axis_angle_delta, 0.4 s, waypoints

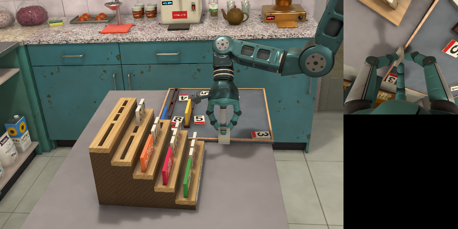R 423 56 55, 0 0 -100, 22 -98 0, 19, tips 0 -17 153, 16 9 152, -16 9 153. Base. Camera 179 1066 644, 34 -82 -46, -93 -35 -6

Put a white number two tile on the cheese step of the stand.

position: 0.0 0.0 0.0; gripper: 1.2; thumb: 0.0 0.2 -0.1; index: -0.6 -0.4 0.0; middle: 0.1 -0.1 -0.1
base: 0.0 0.0 0.0
